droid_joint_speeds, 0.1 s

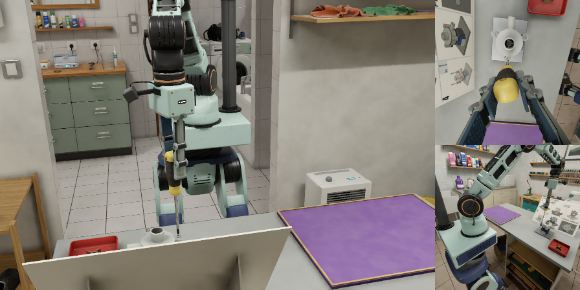R joints 28 37 21 71 -13 75 62, 590 -158 281, 0 0 -100, -94 -35 0, 31. Torso joints 400. Base. Camera 1452 -252 636, -92 20 -34, 22 97 -2

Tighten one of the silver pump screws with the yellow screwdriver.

[0.29, 0.10, 0.54, -0.01, -0.37, 0.08, -1.72, 1.00, 0.002, 0.000, 0.000, 0.00]
